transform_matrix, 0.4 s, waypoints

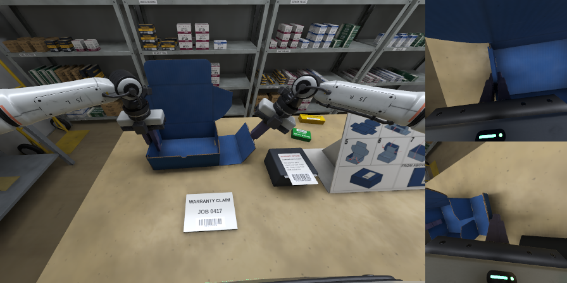R 543 -171 49, 12 43 -89, -33 -83 -45, 0. L 535 196 37, 7 1 -100, 2 -100 -1, 9. Base. Camera 150 -5 452, 70 -4 -71, -6 -100 0
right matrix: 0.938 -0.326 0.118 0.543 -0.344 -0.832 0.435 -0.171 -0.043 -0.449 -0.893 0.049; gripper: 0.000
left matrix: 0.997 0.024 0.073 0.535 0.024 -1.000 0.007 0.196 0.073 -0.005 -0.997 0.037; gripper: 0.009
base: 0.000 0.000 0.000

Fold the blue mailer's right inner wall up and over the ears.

right matrix: 0.985 -0.127 0.118 0.541 -0.167 -0.885 0.436 -0.125 0.049 -0.449 -0.892 0.096; gripper: 0.001
left matrix: 0.997 0.018 0.074 0.535 0.018 -1.000 0.004 0.192 0.074 -0.002 -0.997 0.033; gripper: 0.001
base: -0.001 0.000 0.000
